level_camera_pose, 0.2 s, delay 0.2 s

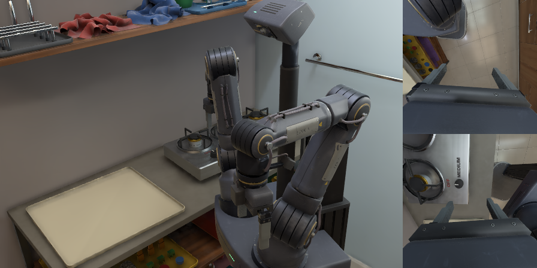R 26 741 1577, -2 100 -1, 67 0 -74, 80. L 84 613 770, 0 100 0, 30 0 -95, 110. Base. Camera 1781, -2 44 90, 100 5 0
R507685644498600499567500426080 L521653443500600500530500405110 B500500500

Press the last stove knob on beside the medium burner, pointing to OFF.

R507687642500600500567500426080
